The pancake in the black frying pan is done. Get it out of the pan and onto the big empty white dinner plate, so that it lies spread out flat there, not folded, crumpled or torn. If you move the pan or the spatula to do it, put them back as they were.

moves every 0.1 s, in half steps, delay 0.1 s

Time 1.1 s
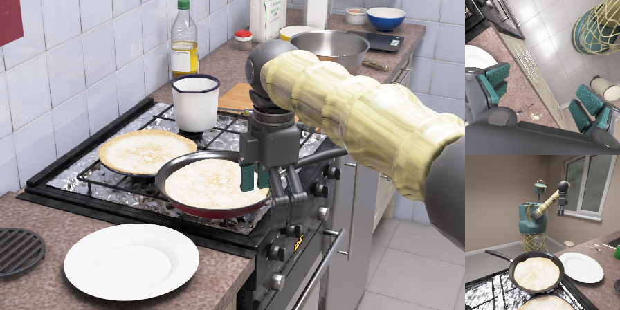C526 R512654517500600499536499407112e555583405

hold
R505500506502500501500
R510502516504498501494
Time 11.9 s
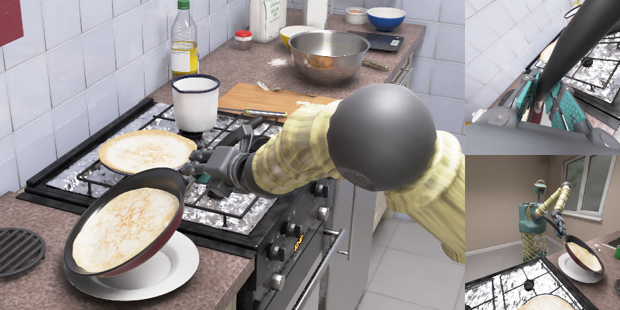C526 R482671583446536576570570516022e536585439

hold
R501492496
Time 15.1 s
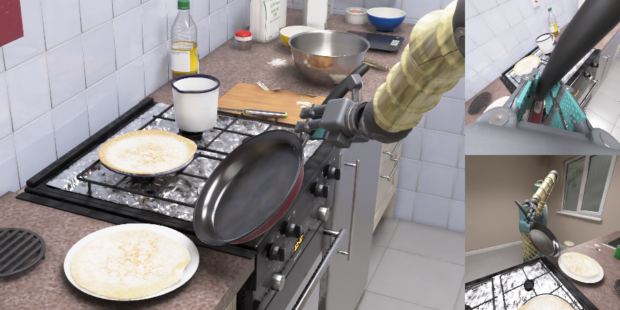C526 R536655599452541578580557519022e571558459

R504536573491496535500e437542600
R502538574492498533500e438548604
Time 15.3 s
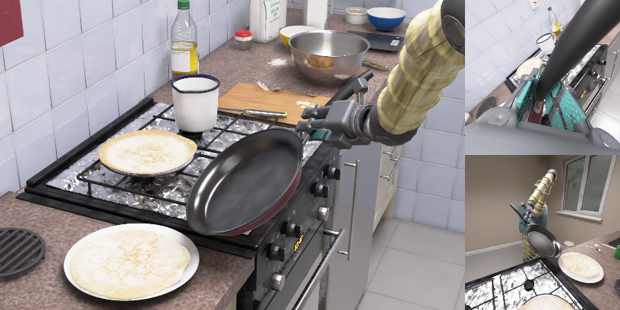C526 R537658606446537575572567519022e568559470

R500542573492498531500e445552606
R500544573492496533500e467548616
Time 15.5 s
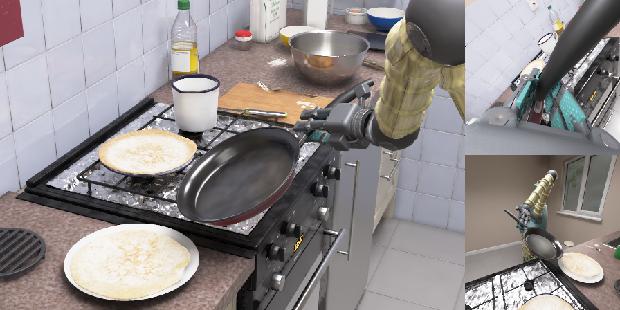C526 R537663614441533574563575517022e562565481

R497548570490494532500e474554615
R495550568489494534500e483554614
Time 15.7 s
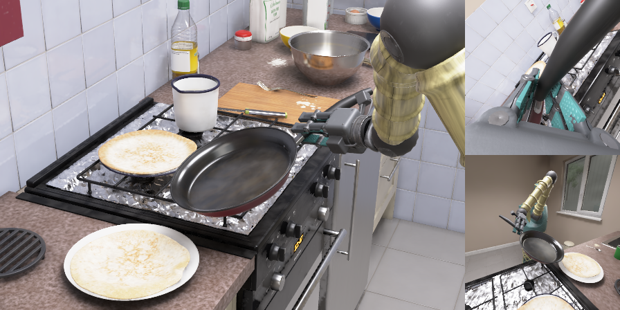C526 R537668622436528572554582516022e557570493

R493554563489496534500e479566607
R494558557491496535500
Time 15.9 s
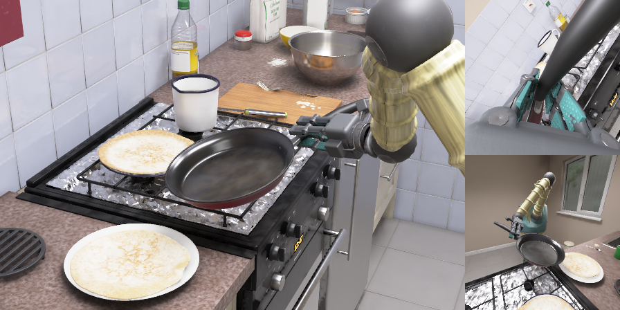C526 R536674630432524569544589514022e555576506

R494560551490496532500e494564597
R493552542492498527500e482566576
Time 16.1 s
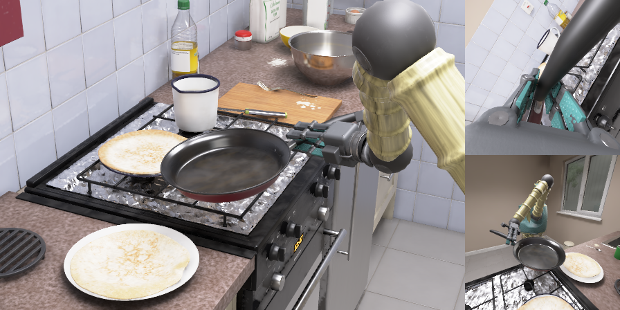C526 R535681637428518567533594511022e554584517

R490546532494498519500e488556563
R490538520e501542555
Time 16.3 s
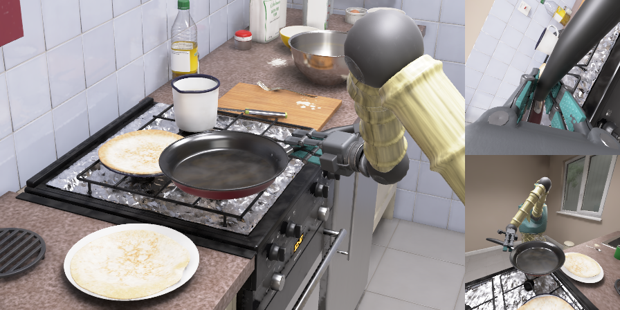C526 R534688643426513566524597508022e552591525

R498530508e506536548
R502518494e505534544
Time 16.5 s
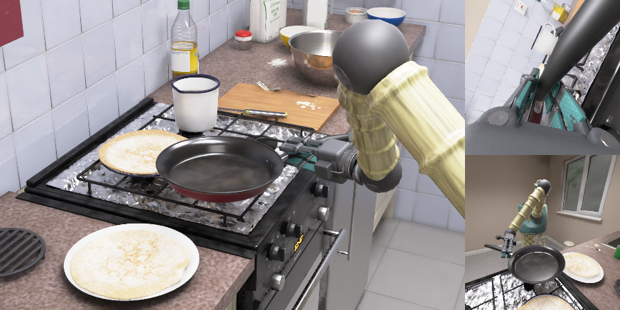C526 R532694648426512566522597507022e551594529

R505510483e506536546
R507498479499500508500e508538549
